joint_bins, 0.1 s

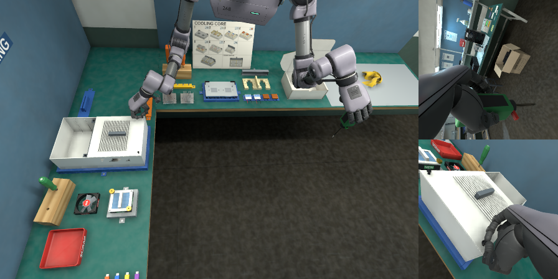R joints -7 11 100 -18 -73 62, 405 -408 143, -1 5 -100, 57 -82 -5, 0, tips 15 38 106, 21 53 110, 5 44 68, -12 41 60, -27 39 55. L joints 21 21 122 -17 -109 -10, 452 469 459, -15 55 -82, -97 -25 0, 35, tips 14 -22 124, 23 -72 126, 5 -72 125, -13 -72 121, -33 -68 109. Torso joints 698. Base. Camera 1070 -18 1067, -55 -2 -84, -16 98 8

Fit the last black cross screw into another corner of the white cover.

128 128 128 128 128 128 0 128 128 128 128 129 128 128 128 128 128 128 128 128 128 128 128 128 128 128 128 128 54 128 128 128 128 128 128 128 128 128 128 128 128 128 128 128 128 128 128 128
